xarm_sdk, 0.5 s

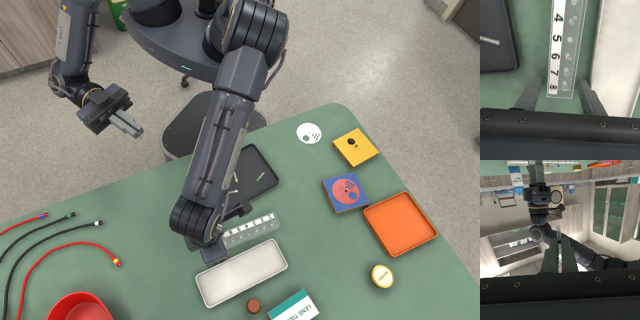R 479 170 169, 9 100 0, -100 9 0, 4. L 565 429 17, -7 5 -100, 58 82 0, 54. Camera 681 561 753, -40 -24 -88, -54 84 1
right.set_servo_cartesian([479.1, 170.4, 168.7, -86.2, 89.9, -1.5])
right.set_gripper_position(35)
left.set_servo_cartesian([565.5, 428.5, 17.1, -180.0, -5.0, 144.9])
left.set_gripper_position(416)

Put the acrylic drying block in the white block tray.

right.set_servo_cartesian([479.1, 170.3, 168.6, -83.3, 89.9, 1.4])
right.set_gripper_position(17)
left.set_servo_cartesian([565.4, 428.7, 17.2, -179.9, -5.0, 144.9])
left.set_gripper_position(107)
